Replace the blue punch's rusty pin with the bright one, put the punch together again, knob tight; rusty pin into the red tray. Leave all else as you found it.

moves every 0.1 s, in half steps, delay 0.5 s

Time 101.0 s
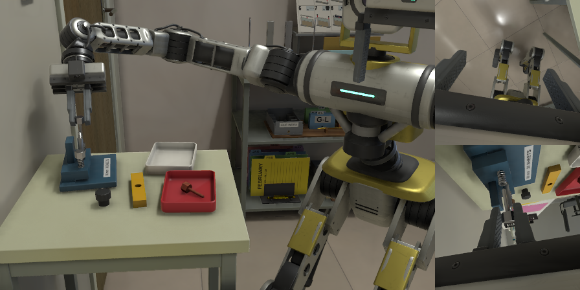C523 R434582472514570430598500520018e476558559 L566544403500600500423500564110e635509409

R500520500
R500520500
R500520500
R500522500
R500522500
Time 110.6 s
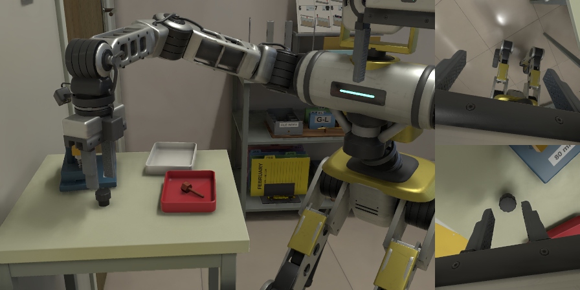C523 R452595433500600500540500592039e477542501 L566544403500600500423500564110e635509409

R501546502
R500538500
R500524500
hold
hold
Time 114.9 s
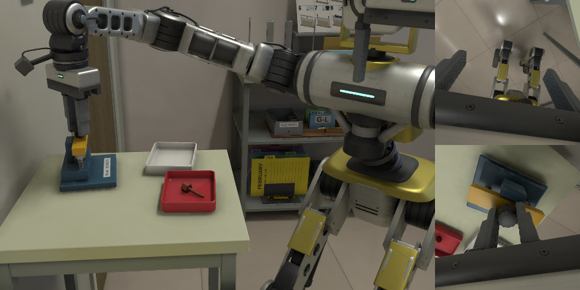C523 R435583462500600500431500572025e472542523 L566544403500600500423500564110e635509409

R501502498500610500500
R501502498500608500500e504490499
R501502498500608500500
R501502498500608500500
R501502498500608500500
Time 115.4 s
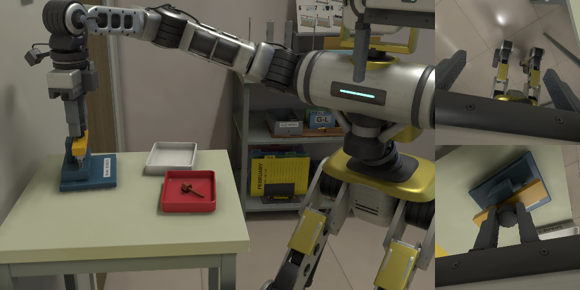C523 R435583463500600500522500598025e473540523 L566544403500600500423500564110e635509409

R501502498500608500500e506490498
R501502498500608500500
R501502496498608501500
R499502496498602501500
R499502496500564500500
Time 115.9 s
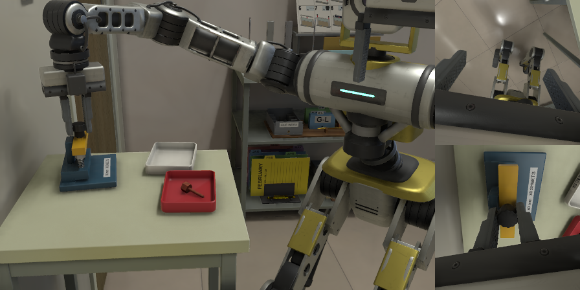C523 R435583463500600500594500534025e474538523 L566544403500600500423500564110e635509409

R499502498500524500500
hold
hold
R500500500
hold
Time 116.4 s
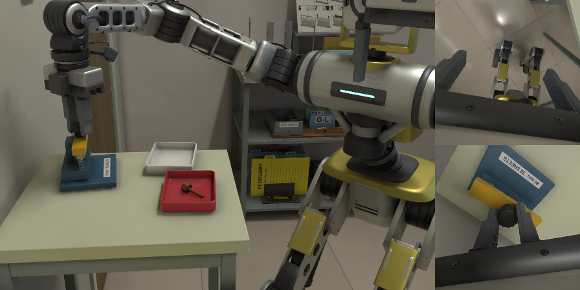C523 R436583463500600500581500441025e475537523 L566544403500600500423500564110e635509409

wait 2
R500500500500500500510
R500500500500500500509
R500500500500498500500
R499500498500464500500
R499502498500422500500
R499502498500400500500
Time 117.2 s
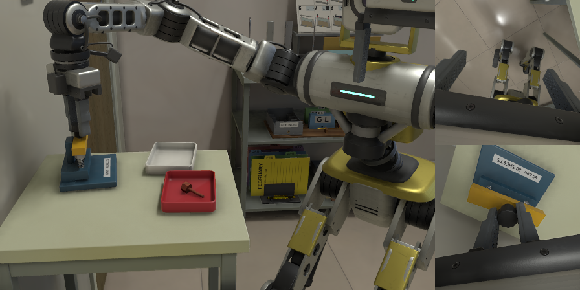C523 R436583463500600500574500433025e475536523 L566544403500600500423500564110e635509409

R500500500500394500500
R500498500500394500500
R498500501500394500500e501502502
R500500500500394500500
R500498500500392500500
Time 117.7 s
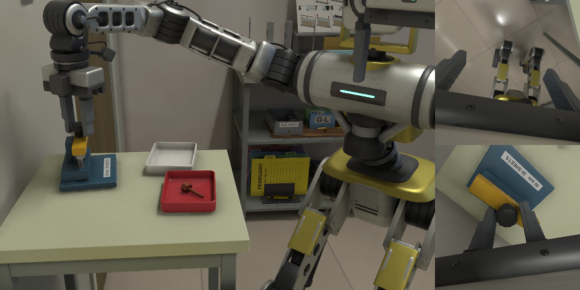C523 R436583462500600500594500465034e474537523 L566544403500600500423500564110e635509409

R500500500500392500500
R500500500500394500500
R500500500500394500500
R500500500500394500500e500502500
R500500500500394500500
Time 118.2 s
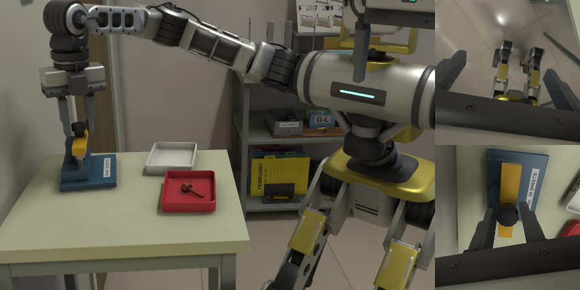C523 R436583462500600500581500559034e474539523 L566544403500600500423500564110e635509409

R500500500500392500500
R500500500500392500500
R500500500500396500500
R500500500500430500500
R500500500500472500500
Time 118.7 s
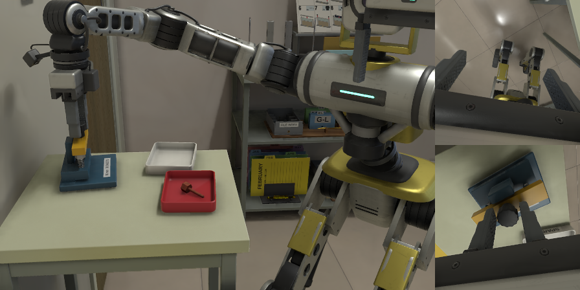C523 R436583462500600500496500600034e473541523 L566544403500600500423500564110e635509409

hold
R500500500500500500485
hold
hold
hold
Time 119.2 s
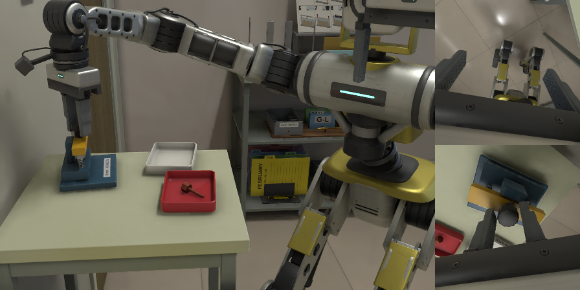C523 R436583462500600500424500566034e472543523 L566544403500600500423500564110e635509409

R500500500500502500493
R500500500500536500504e502490501
R500500500500578500500
R502500499500602500500
R502500499500608500500
R502500499500608500500
R502500499500606500500
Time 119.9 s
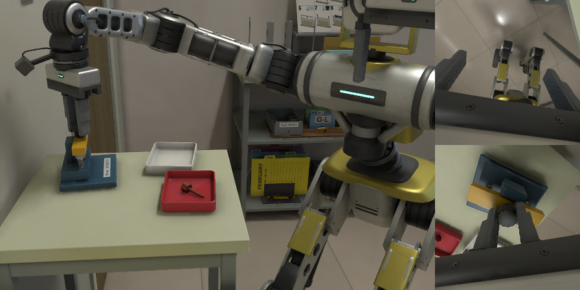C523 R435583462500600500424500566025e472543523 L566544403500600500423500564110e635509409

R502500499499608498500e503490497
R502500499499608498500
R502500499500608500500
R502500499500608500500
R502500499499608498500
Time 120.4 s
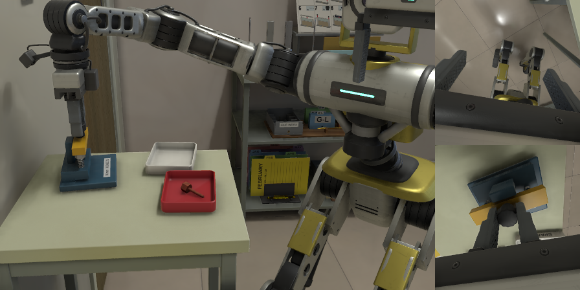C523 R435583463500600500502500600025e473541523 L566544403500600500423500564110e635509409

R501500498499608498500e505488496
R501500498499608498500
R501500498499608498500
R499500498499608498500
R499500498499604498500
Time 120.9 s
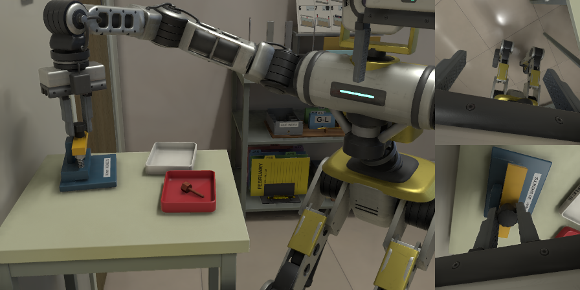C523 R435583463500600500585500553025e473540523 L566544403500600500423500564110e635509409

R499500498499572498500
R499500498499530498500
hold
hold
R499500498498500501510
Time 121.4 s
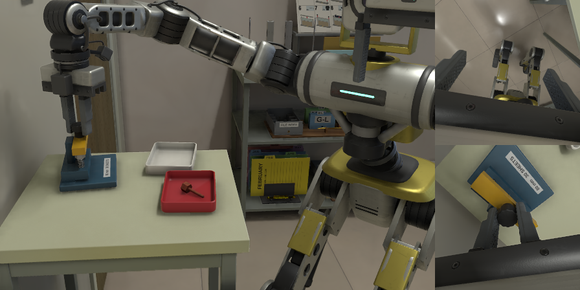C523 R436583463500600500590500457025e474538523 L566544403500600500423500564110e635509409

R499500498498500501509
hold
hold
R501500502500482500500
R501500502500442500500e500498500
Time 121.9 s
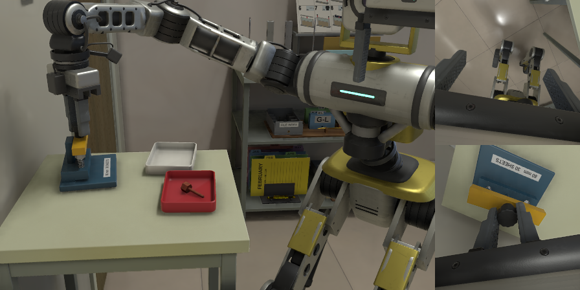C523 R436583463500600500572500430025e475537522 L566544403500600500423500564110e635509409

R500500500500408500500
R499500498500394500500
R500500500500392500500
R500500500500392500500
R501500502500392500500
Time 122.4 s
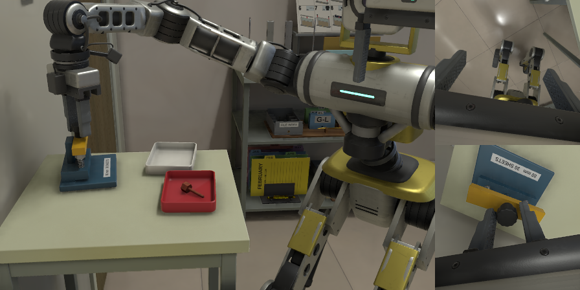C523 R436583462500600500575500434034e474537523 L566544403500600500423500564110e635509409

R500500500500392500500e500502500
R500500500500392500500
R499500498501392502500
R500500500500392500500
R500500500500392500500
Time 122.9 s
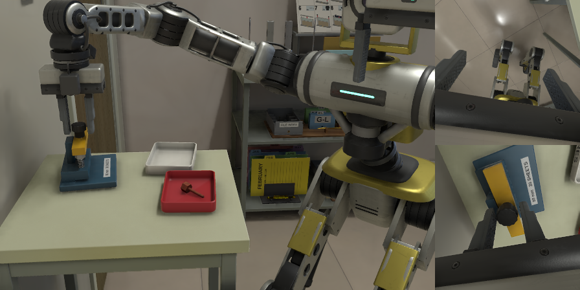C523 R436583462500600500598500521034e474539523 L566544403500600500423500564110e635509409

R498500501500392500500
R500500500500392500500e501500502
R500500500500392500500
R500500500500392500500
R500502500500408500500
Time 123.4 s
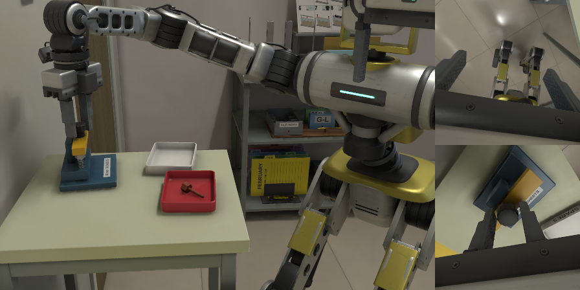C523 R436583462500600500535500594034e473541523 L566544403500600500423500564110e635509409

R500500500500448500500
hold
hold
R500500500500502500485
hold
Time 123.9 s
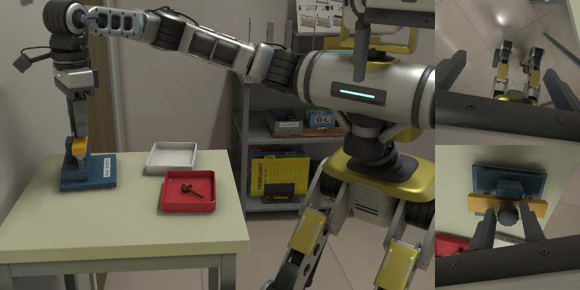C523 R436583462500600500440500580034e472542523 L566544403500600500423500564110e635509409

hold
hold
R500500500500516500493
R500500500500556500504
R500500500500592500500
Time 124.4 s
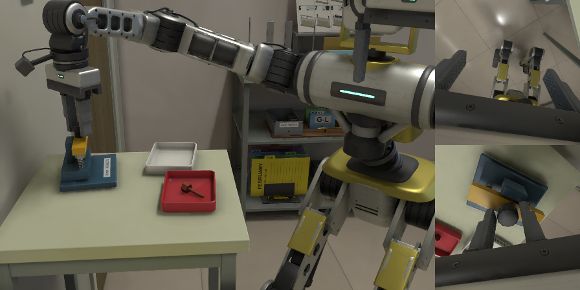C523 R435583463500600500424500565026e472543523 L566544403500600500423500564110e635509409

R500500500500606500500e504490501
R500500500500608500500
R502500499500608500500
R502500499500608500500
R502500499500608500500
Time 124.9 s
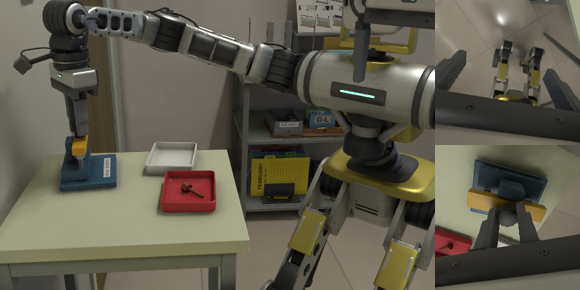C523 R435583463500600500444500583025e472543523 L566544403500600500423500564110e635509409

R502500499500608500500e501490498
R502500499500608500500
R502500499500608500500
R502500499500608500500
R502500499499608498500e506488498
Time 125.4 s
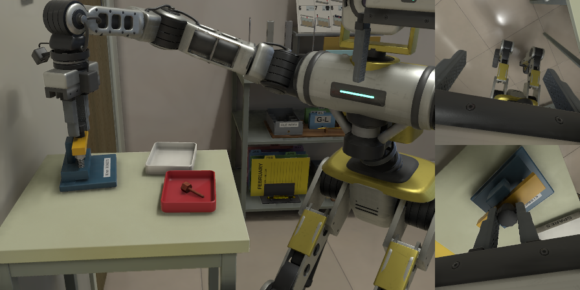C523 R435583463500600500540500592025e473541523 L566544403500600500423500564110e635509409

R500500500499608498500
R500500500500608500500
R500500500500608500500
R500500500500590500500
R500500500500550500500
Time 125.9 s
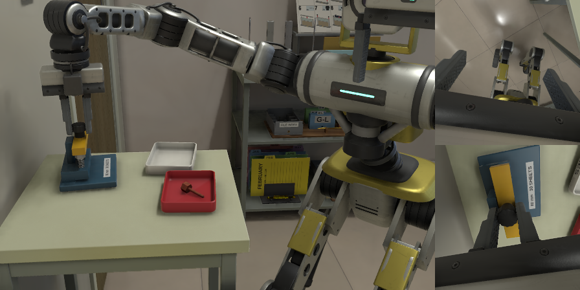C523 R436583463500600500599500516025e473539523 L566544403500600500423500564110e635509409

hold
hold
R500500500500500500510
R500500500500500500509
hold
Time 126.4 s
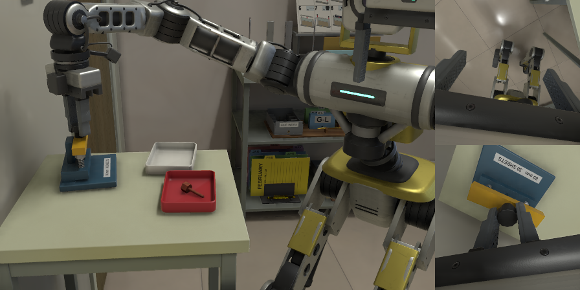C523 R436583463500600500574500433025e475537523 L566544403500600500423500564110e635509409

hold
R500500500500496500500
R500500500500464500500
R500502500500422500500
R500502500500398500500e498502501
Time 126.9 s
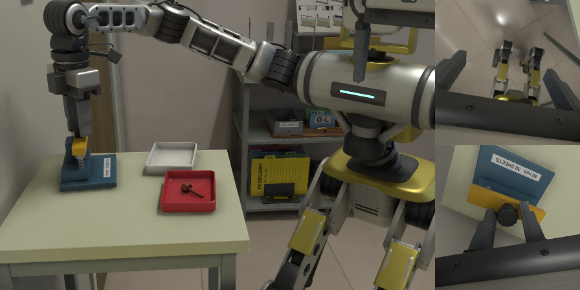C523 R436583463500600500572500431034e475537523 L566544403500600500423500564110e635509409

R500500500500394500500
R499498498500392500500
R500500500500392500500
R500500500500392500500
R500500500500392500500
R500500500500392500500e499502498
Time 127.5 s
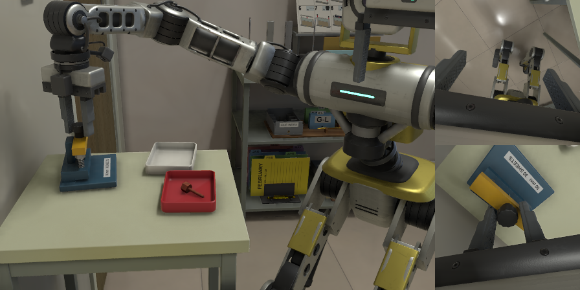C523 R436583463500600500596500472034e474538523 L566544403500600500423500564110e635509409

R500500500500392500500
R500498500500392500500
R500502500500392500500
R500502500500394500500
R500500500500394500500
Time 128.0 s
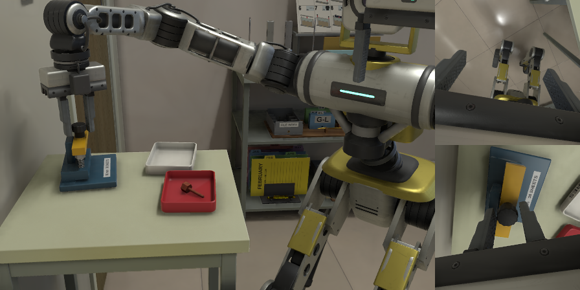C523 R436583462500600500575500566034e473540523 L566544403500600500423500564110e635509409

R500500500500392500500e500500500
R500500500500394500500
R500498500500428500500
R500500500500470500500
hold
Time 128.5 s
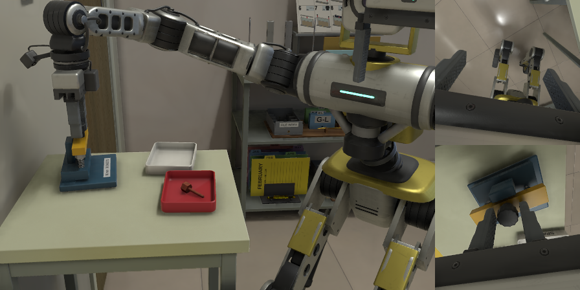C523 R436583462500600500486500599034e473542523 L566544403500600500423500564110e635509409

R500500500500500500485
hold
hold
hold
R500500500500504500493
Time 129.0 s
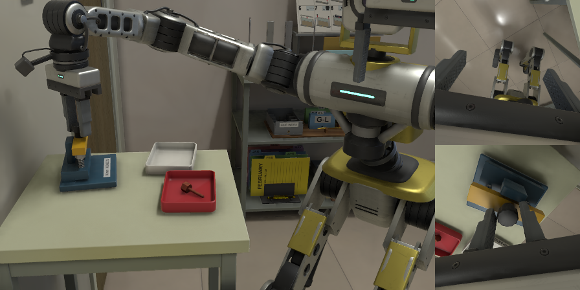C523 R436583462501600500424501564034e472543523 L566544403500600500423500564110e635509409

R500500500500536500504
R500500500500578500500
R500500500500602500500
R500500500500608500500e502490501
R500500500500608500500
R500500500500608500500
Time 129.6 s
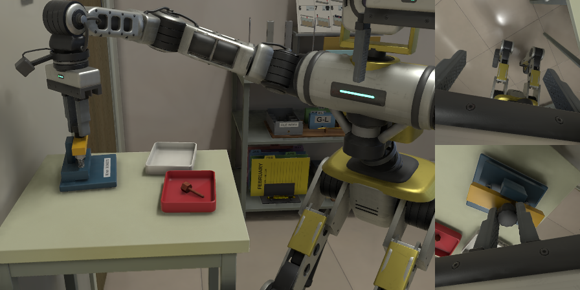C523 R436583463500600500424500565025e472543523 L566544403500600500423500564110e635509409

R500500500500608500500
R500500500500608500500
R500500500500608500500e504492499
R500500500499608498500
R500500500499608498500
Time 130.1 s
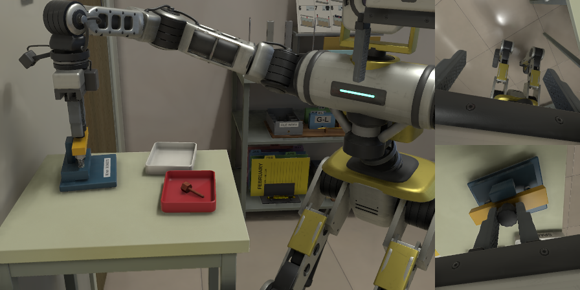C523 R436583463500600500501500600025e473541523 L566544403500600500423500564110e635509409

R500500500500608500500e503488495
R500500500500608500500
R500500500499608498500
R500500500499608498500
R500500500499604498500
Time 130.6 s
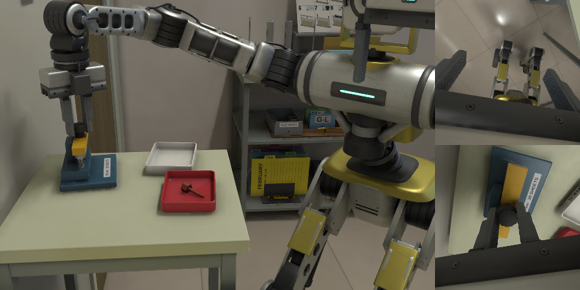C523 R436583463500600500585500553025e473540523 L566544403500600500423500564110e635509409

R500500500499572498500e505488496
R500500500499530498500
hold
hold
R500500500499500498510
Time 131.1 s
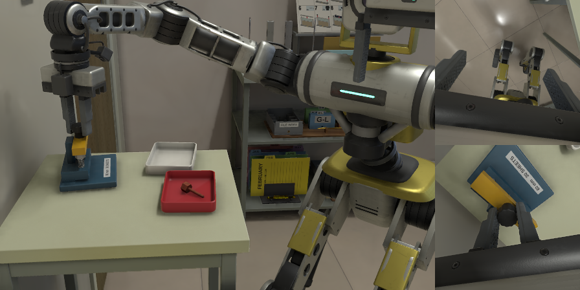C523 R436583463500600500591500458025e474538523 L566544403500600500423500564110e635509409

R500500500499500498509
hold
hold
R500500500500484500500
R500500500500442500500
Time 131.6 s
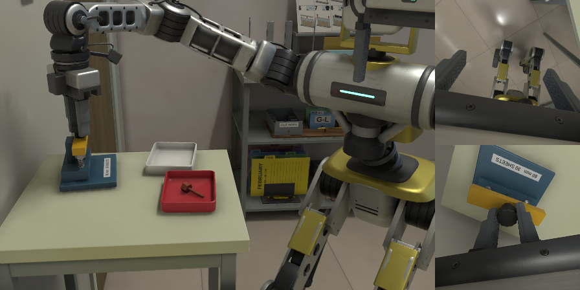C523 R436583463500600500572500431025e475536523 L566544403500600500423500564110e635509409

R500502500500408500500
R500502500500394500500
R500500500500392500500
R500500500500392500500
R500500500500392500500
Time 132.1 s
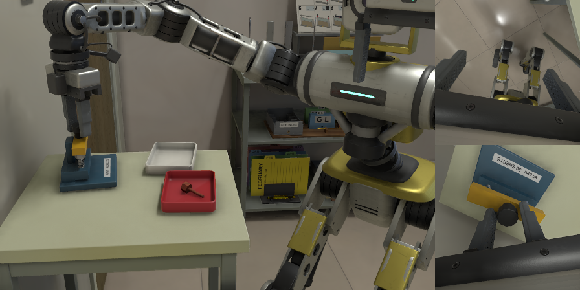C523 R435583463500600500579500438034e475536523 L566544403500600500423500564110e635509409

R500500500500392500500e501502504
R500500500500392500500
R500500500500392500500
R500500500500394500500
R500500500500394500500
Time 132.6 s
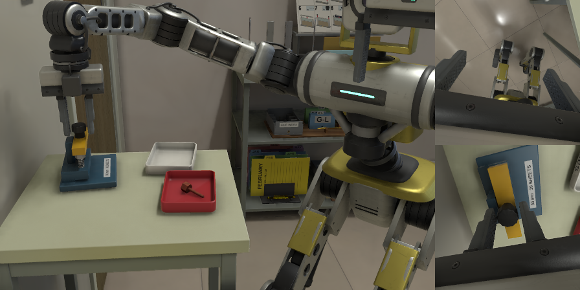C523 R435583463500600500595500531034e474539523 L566544403500600500423500564110e635509409

R500500500500392500500
R500500500500392500500e501500502
R500500500500392500500
R500498500500392500500
R500500500500410500500
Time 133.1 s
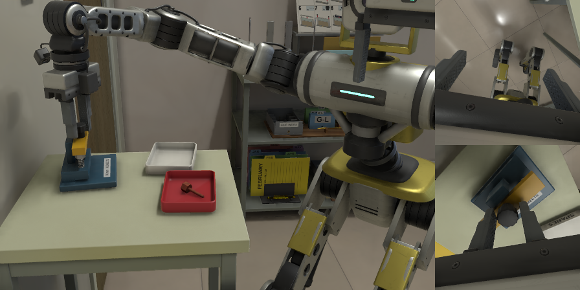C523 R436583463500600500526500597034e473541523 L566544403500600500423500564110e635509409

R500500500500450500500
hold
hold
R500500500500500500485
hold
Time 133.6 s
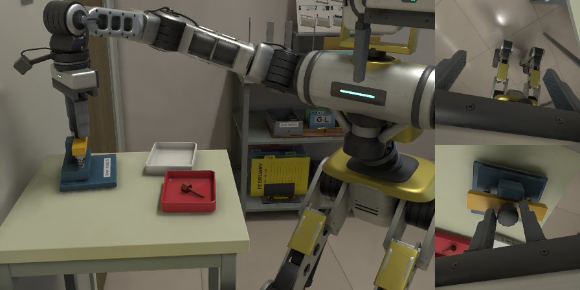C523 R436583463500600500433500575034e472542523 L566544403500600500423500564110e635509409

hold
hold
R500500500500518500500
R500500500500558500494
R500500500500592500500
